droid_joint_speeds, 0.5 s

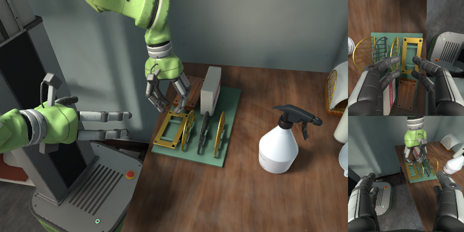R joints 29 -42 77 53 107 -140 31, 378 -147 221, 8 82 -56, 99 -3 10, 126, tips 18 -74 147, 18 74 147, -18 74 147, -18 -74 147. L joints -20 -22 44 76 34 -102 62, 447 49 109, 19 -12 -97, -97 -19 -17, 25, tips 18 21 146, 18 -20 147, -18 -20 147, -18 20 147. Torso joints 843. Camera 755 -465 674, -36 60 -71, 89 46 -6

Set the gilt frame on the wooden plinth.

[0.00, 0.00, 0.00, 0.00, 0.00, 0.00, 0.00, 0.00, 0.000, 0.000, 0.000, 0.000, 0.000, 0.000, 0.000, 0.000, 0.000, 0.000, 0.000, 0.000, -0.13, 0.28, -0.17, -0.43, -0.06, -0.05, 0.10, 0.80, 0.000, 0.000, 0.000, 0.000, 0.000, 0.000, 0.000, 0.000, 0.000, 0.000, 0.000, 0.000, 0.000]
